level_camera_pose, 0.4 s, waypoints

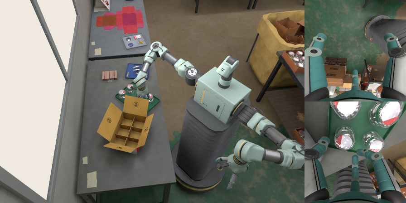R -70 1412 1145, 11 99 9, 78 -14 61, 50, tips 0 -75 147, 11 6 147, -10 6 147. L 386 1104 424, 0 100 0, -67 0 74, 142, tips 0 82 147, 71 -41 147, -71 -41 147. Base. Camera 2345, 0 78 62, 100 1 0
R482853536511599509578486561050t500500500i500500500m500500500 L596776356500600500433500574142t500500500i500500500m500500500 B500500500

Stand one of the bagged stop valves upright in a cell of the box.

R482865536511599509578486561050
